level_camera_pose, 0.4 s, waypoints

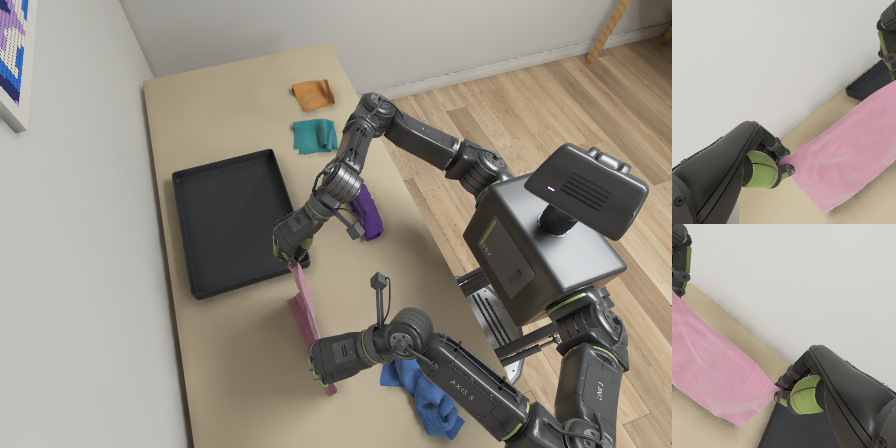R -92 822 407, -11 99 -13, -88 -16 -45, 0, tips 13 39 125, 20 50 125, 4 49 125, -13 47 122, -27 49 110. L -18 816 190, -17 98 3, 97 16 19, 0, tips 16 -42 125, 22 -54 126, 4 -46 125, -13 -47 122, -28 -49 110. Base. Camera 1835, 0 85 52, 100 0 0
R477705352489599487412484455000t500500500i500500500m500500500r500500500l500500500 L495704298483598503597516519000t500500500i500500500m500500500r500500500l500500500 B500500500

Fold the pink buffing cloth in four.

R485712355488598487412484455000t503520493i499488496m501496498l500501500 L503711301482598503597517519000t501480492i498512495m501504498l500499499
